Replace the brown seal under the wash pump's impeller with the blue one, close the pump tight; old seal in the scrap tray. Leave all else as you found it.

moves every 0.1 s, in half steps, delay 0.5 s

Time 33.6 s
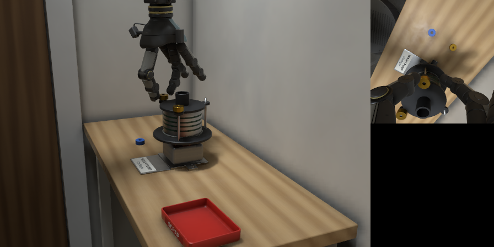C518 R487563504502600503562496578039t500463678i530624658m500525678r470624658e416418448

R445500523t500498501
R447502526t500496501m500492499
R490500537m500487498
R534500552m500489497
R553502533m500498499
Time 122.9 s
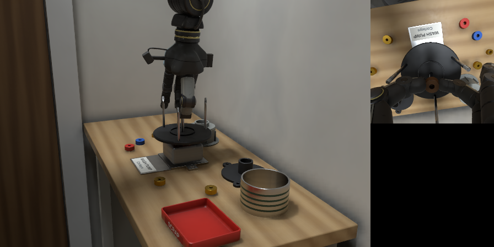C518 R497576491493600500483498598017t500478657i530602674m500519660r470603673e433425446

R500500500t500523487r500498501
R500494500t500521488m500464473
R501468494502498500500t500518490i500504497m500468477r500497501
R501438484502496500500t500515493m500472482r500497501
R503426456502494500500t500512495i500504498m500477486r500497501
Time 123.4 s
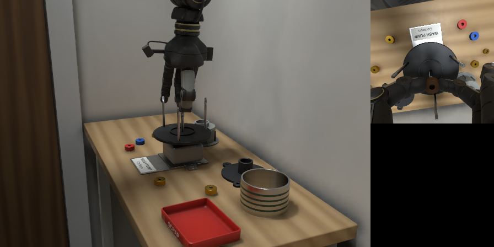C518 R497572491493600500482498598017t500478657i530602674m500519660r470596676e431423445

R508436428502492500500t500509497m500481489r500499500
R510462404502492500500i500506496m500483490r500501500
R512488392502492502500t500508497m500484491
R512508392502492502500i500501499m500485491r500502499
R512522392502492502500t500507497i500498501
R509530394502492500500i500496502m500486492
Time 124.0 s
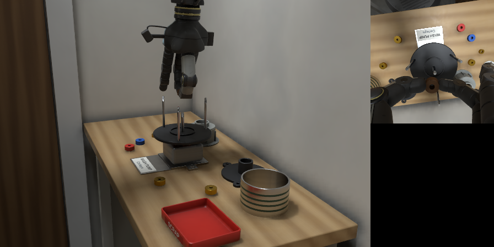C518 R498561486493600501480497598018t500478657i530601674m500519660r470592677e425419439

R511538396502492500500i500496502
R511544398502492500500i500496502
R510548400502492500500t500507497i500496502m500487493e532512477
R510552404502492500500i500496502
R509556408502492500500
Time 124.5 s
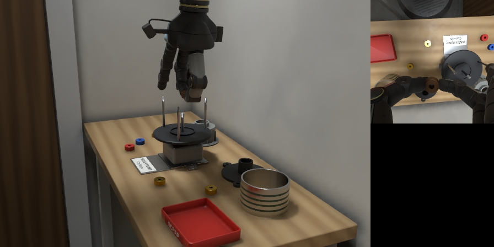C518 R500557461492600503473495596019t500477658i530606671m500519660r470593677e421416428

R509564410500492500500i500497501
R508568418500492500500
R506570440502492500500
R505566460502494500500i500497501
R501540480
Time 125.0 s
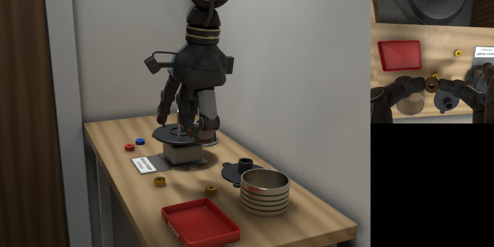C518 R503569433491599506465491593019t500477658i530600674m500519660r470594676e429419420

R501512494
hold
R500500500498500500500
hold
hold
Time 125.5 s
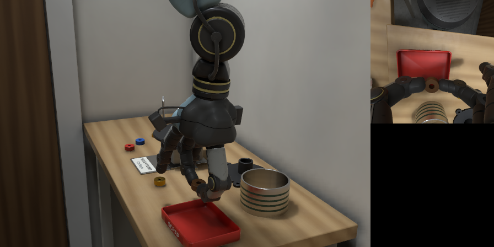C518 R506589412489599507458489590019t500477658i530596676m500519660r470594676e444427410

R500526500
R500552500
R500560500
R498548500
R498526500
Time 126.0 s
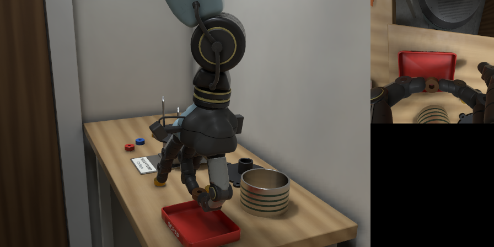C518 R506591411489599507458489590019t500477658i530594676m500519660r470594676e445428410

hold
R500500500
hold
Rt500505498m500490495
Rt500502499m500496498
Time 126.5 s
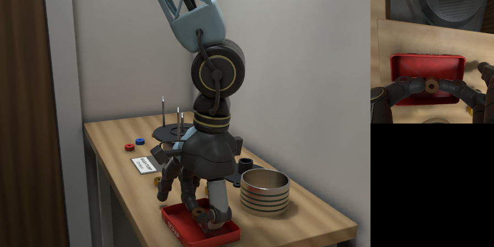C518 R506602411489599507458489590019t500477658i530594676m500519660r470594676e453434409

Rt500499500m500499500
Rm500501500
Rt500499500
Rt500499500
Rt500498500i500502499m500501499r500502499
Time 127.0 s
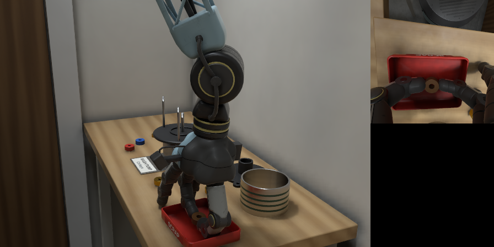C518 R506603411489599507458490590019t500477658i530594676m500520660r470594676e454434409

hold
hold
Ri500503499m500501500r500503499
Rt500501500i500514492r500515492
Ri500520488r500520489
Ri500520488r500520488
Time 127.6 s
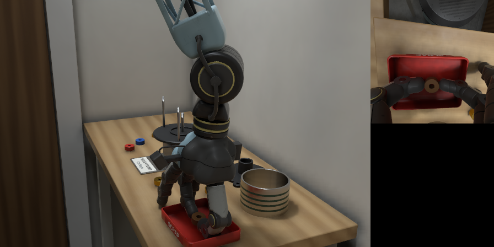C518 R506603411489599507458490590024t500474658i530594676m500522661r470594676e454434409

R500494502t500499500i500516489m500502500r500515489
R496468513500496500500i500510493r500509492
R489442529500492500500r500505496
R479430553500486500500i500503497
R474430573500482500500
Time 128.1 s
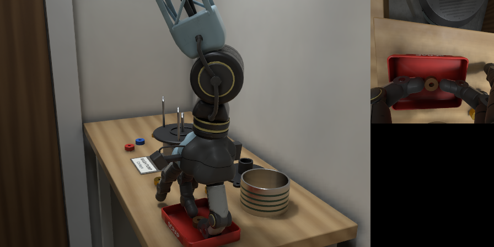C518 R506603411489599507458490590025t500474658i530607670m500523660r470608670e454434409

R470436584498480500500r500505496
R467440590500480500500i500504496
R468444594500482500500
R467448592500482500500r500501499
R466452596500480500500
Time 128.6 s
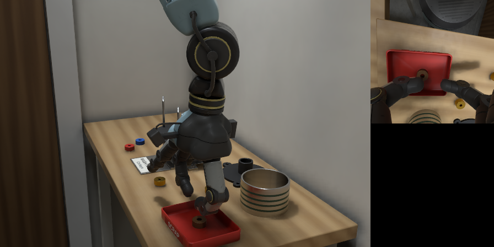C518 R504594415489599506454490588028t500473658i530623659m500525660r470620662e445428412

R466454596500480500500
R466458598500482500500
R466460598502482500500
R465464600502480502500
R465468600500480502500
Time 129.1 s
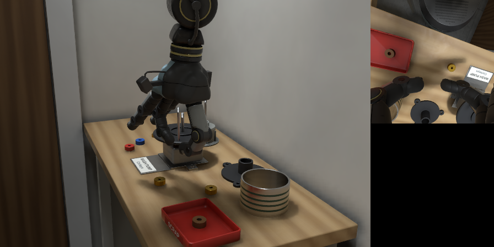C518 R496578439490599503439491579028t500473658i530622660m500525660r470625657e429418422

R465474602500480500500
R463478603502480498500
R463486603502482500500e494504536
R462494605500482500500
R462508605500482500500
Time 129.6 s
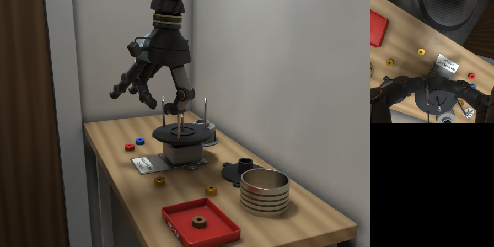C518 R486566466490600501426492566028t500473658i530622659m500525660r470625657e419415429

R465524600502480500500
R469550586502480500500
R476572571502482498500
R484592546502484498500
R492602521502486498500
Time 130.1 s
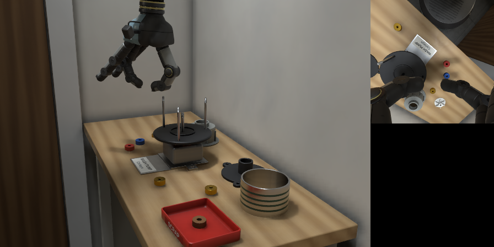C518 R475560497490600498414493550028t500473658i530622659m500525660r470625657e417415438

R497598506502492500500
R498582500
R500548498
R500516498
hold
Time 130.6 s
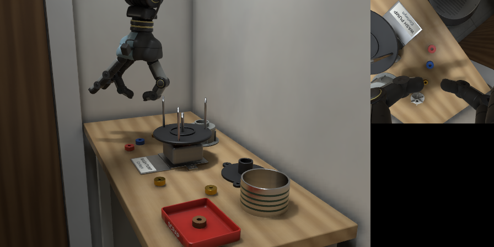C518 R467575518491600497406493534028t500473658i530622659m500525660r470625657e427424452

hold
R502522500
R504544501
R504550501
R502540500500498498500
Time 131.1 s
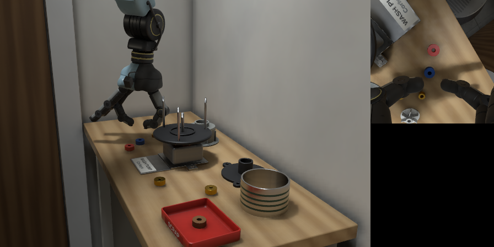C518 R467592519491600497405492531028t500473658i530622659m500525660r470625657e437432460

R498522500
hold
R500500498
Rt500502500i500503497m500498500
Rt500505500m500495500
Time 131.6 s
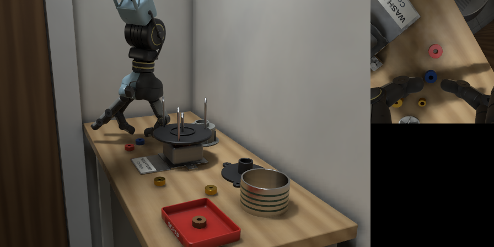C518 R467600519491600497405492531028t500473658i530622659m500525660r470625657e440436463

Rm500495500
Rt500504500i500503497m500495500
Rt500503500m500495500
Rt500503500m500495500
Rt500499499m500498499r500499501
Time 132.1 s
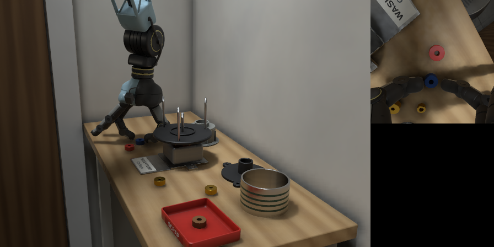C518 R467603519492600497405493530028t500473658i530622659m500525660r470625657e441437465

Rt500501498i500501499m500495497r500496504
Rt500502498i500496503m500494496r500493506
Rt500504498i500493506m500493497r500492507
Ri500493505m500494497r500490508
Ri500495503r500492506
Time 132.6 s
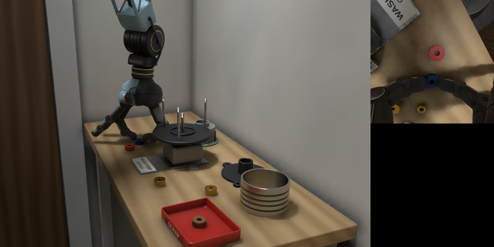C518 R467603519492600497405493530018t500478658i530621661m500519661r470625657e441437465

Ri500496503
R500494500i500493504r500496503
R500466500
R500432500i500497502r500498501
R500404500i500495502
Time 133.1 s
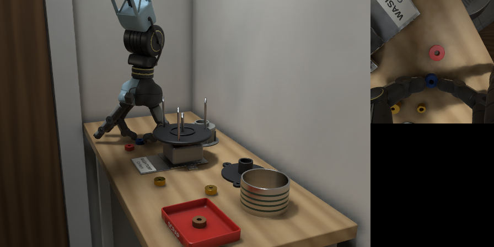C518 R467603519492600497405493530018t500477658i530613667m500518660r470615665e441437465

R500392500500502500500e444450456
R505390497500510500500i500497502r500497502
R510394489498520500500i500495502r500496502
R534412467498542500500
R558432447498562500500i500498501
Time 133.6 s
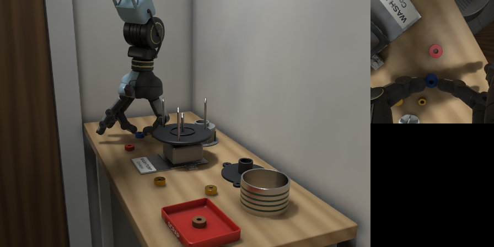C518 R467595519492600497405493530018t500477658i530605672m500518660r470608670e438433461

R572450433498572500500i500497501r500496502
R577462428496574499500
R579474426496572497500i500497501r500495502
R579486428496570497500
R565510440496562499500r500497501
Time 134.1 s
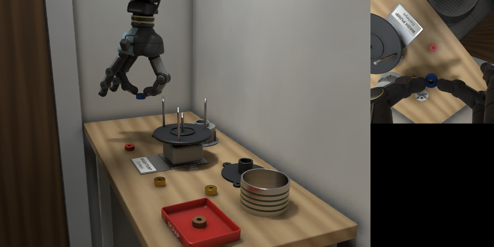C518 R470567516493600499411495546018t500477658i530597675m500518660r470604672e423420449

R548530455496550499500r500496501
R526526476498528498500
hold
hold
hold
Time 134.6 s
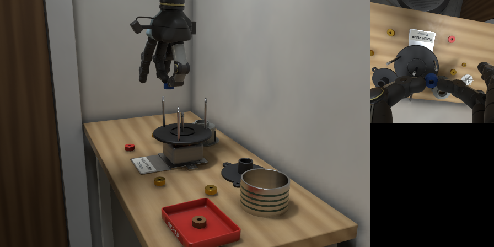C518 R489558499494600501454496589018t500477658i530594676m500518660r470599675e421418442

hold
hold
R500518500t500508497i500504498m500489495r500505498
R502534500t500512494i500505498m500482491r500506498
R502540500500500502500t500514492i500503499m500479488r500503499
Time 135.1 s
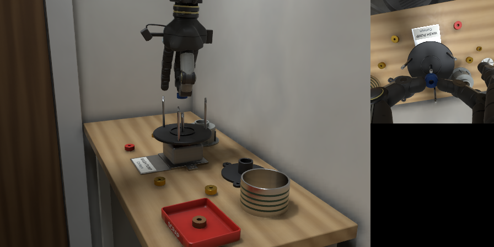C518 R498562491495600501483498599018t500477658i530594676m500518660r470594676e425420442

R498536500t500514492i500499500r500499501
R498526500i500497501m500478487r500497502
R498520500i500497501r500497502
R500520500
R500524500
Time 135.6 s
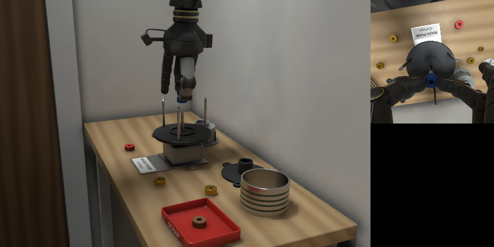C518 R498565491495600501483498598018t500477658i530596676m500518660r470596675e427421443

R500532500
R500540500
R500542500
R500540500
R500540500
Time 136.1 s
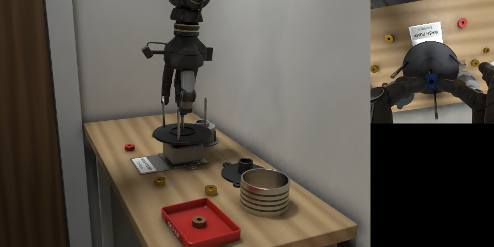C518 R498572491494600501483498598018t500477658i530596676m500519660r470596676e431423445

R500540500
R498540500
R498536500
hold
R500526502
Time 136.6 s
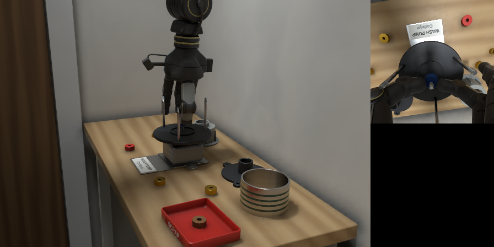C518 R498580491494600501483498598018t500477658i530595676m500518660r470596676e435426447

hold
hold
R500518500
R500510500t500511496m500483493
R500504500t500504499m500494498
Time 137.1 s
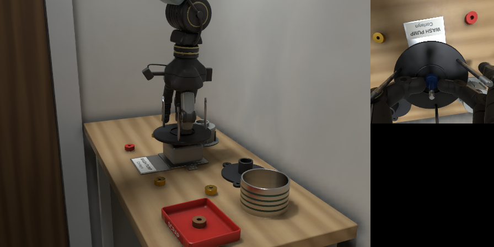C518 R498585491495600501483498598019t500477657i530595676m500519658r470596676e438428449

R500498500t500500499m500499500
Rt500499500m500501500
R500498500t500498499
Rm500502500
Rt500498500i500510495m500504500r500510495
Rt500499501i500519489m500504501r500517490
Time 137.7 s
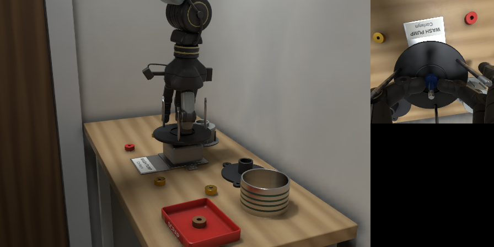C518 R498585491494600501482498598018t500476657i530595676m500518659r470596676e437428449

Rt500499501i500520488m500504501r500517490
R498494500t500499501i500518488r500515490
R498470502i500511492r500514490
R497442506500500498500i500508494r500510492
R491420517502500498500i500505496r500506494
R485414532502498498500t500502501m500499501r500503497
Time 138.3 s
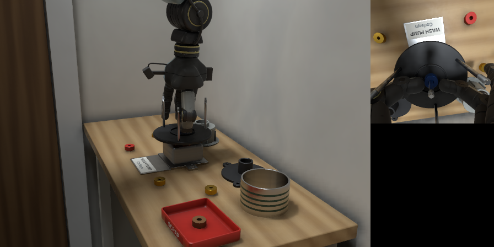C518 R498584491494600501483498598025t500474657i530608669m500522659r470607670e437428449

R475428553502498498500t500502500m500499500
R466450571t500505498i500498502m500492497r500501499
R460480583502498500500t500502500i500500499m500498500r500504496
R457504588504498501500t500503499i500499501m500494498r500503497
R460526585504500499500t500499501i500501499m500502502r500505495e499514544
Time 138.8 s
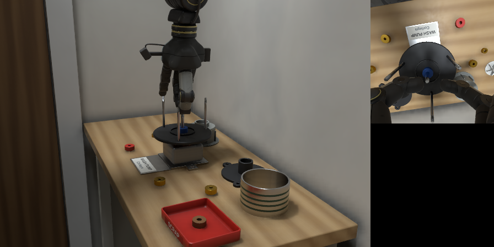C518 R496571493495600502482497598027t500473657i530624657m500524660r470622660e430423445

R462542581504500499500t500501500m500498500r500505496
R464558573504498499500t500500501i500503497m500502502
R467568563m500502501
R473580552504498499500i500503497r500504496
R479586541m500501500
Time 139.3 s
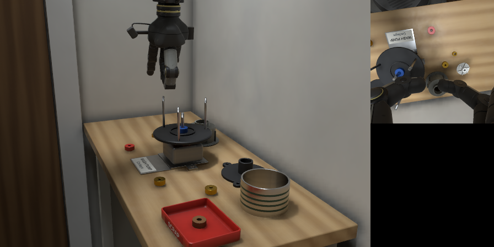C518 R487562512496600504481495598019t500477657i530622660m500520659r470620661e423420449

R488582524504498499500
R496568512r500504496
R498540502502500498500
hold
hold
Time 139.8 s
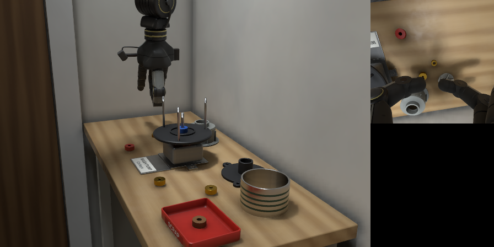C518 R478581532497600507480493598020t500477658i530622659m500521660r470622659e427428463

hold
R502524500
R500544500
R500550500
R500542500
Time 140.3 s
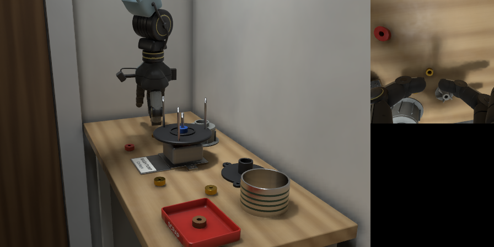C518 R476593534498600508479492597020t500477658i530622659m500521660r470622660e433434470

R498524500
R500508500
hold
Rt500502500i500503497m500498500r500503497
Rt500505500m500495500
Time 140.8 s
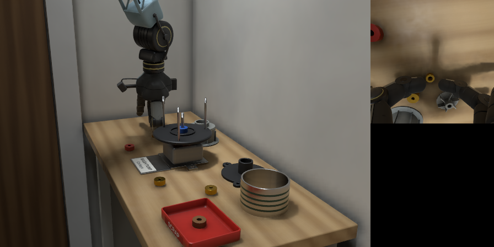C518 R476601534498600508479492597020t500477658i530622659m500521660r470622660e436438473

hold
Rt500504500i500503497m500495500
Rt500504500m500495500
Rm500495500
Rt500499499m500499499
Rt500501498i500502498m500496497r500502498
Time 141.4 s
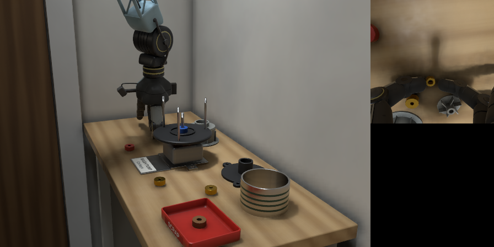C518 R476604534498600508479492597019t500478658i530622660m500520660r470622660e437440474

Rt500502497i500497502m500494496r500497502
Ri500494505r500493505
Rt500504498i500493505r500493505
Ri500495504r500496503
Ri500496503r500499501
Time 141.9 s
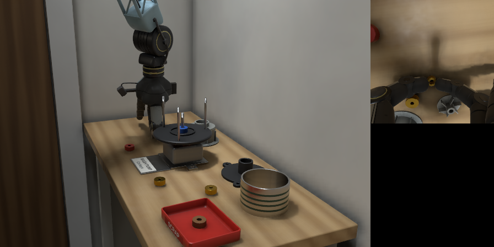C518 R476603534498600508479492597010t500481658i530621660m500515661r470621660e437440474

R500494500i500494504m500494497
R500466500i500497502r500501499
R500432498
R504406488i500498501
R510398479498500500500r500497502
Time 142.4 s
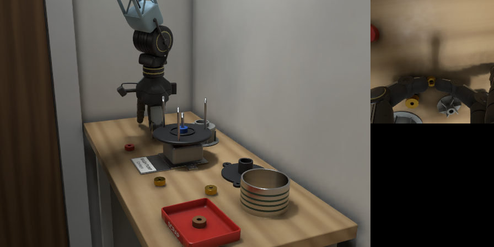C518 R476604534498600508479492597010t500481658i530612667m500514660r470608670e437440475

R518398464496500499500r500495503
R524404451496500499500i500497501
R531416438496500499500
R536428427496500501500i500496502r500498501
R542442418496500501500i500494503
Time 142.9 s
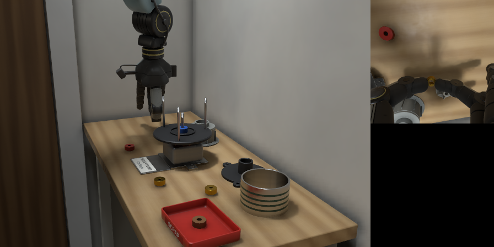C518 R477588533499600508479492597010t500481658i530606671m500514660r470608670e432433468

R545454410496500499500e481478458
R546470404496500499500r500498501
R544486406496500499500i500497501
R540512419
R530530442496500499500i500497501r500498501
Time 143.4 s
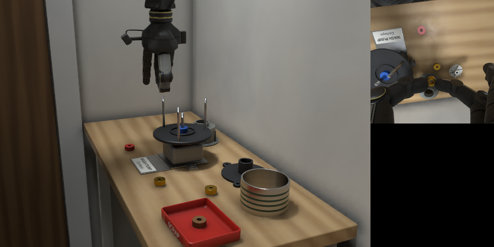C518 R484566519499600506479494598010t500481658i530603673m500514660r470603673e422421452

R515526472
R503510492
hold
hold
R500516498
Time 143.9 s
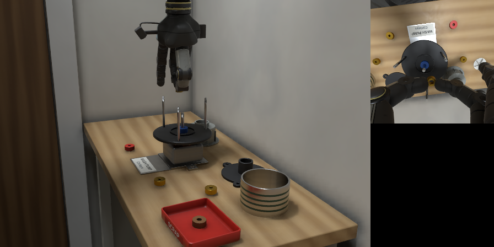C518 R496560495500600504479496598010t500481658i530596676m500514660r470601674e421418442

R499532496
R499538496
R500532500500502500500
R500524500
R500522500
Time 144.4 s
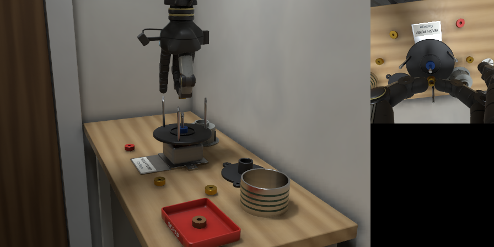C518 R497564491500600502479498598010t500481658i530594676m500514660r470600675e423419442

R500526500
R500534500
R500540500
R500536500
R500520500
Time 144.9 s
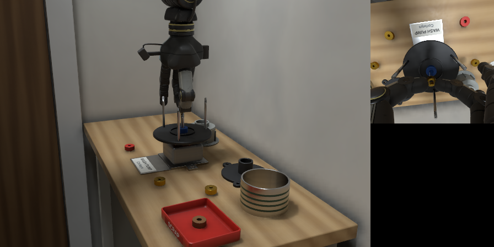C518 R497572491500600502480498598010t500481658i530594676m500514660r470600675e427421445

hold
hold
hold
R500500500
Rt500502499m500497498
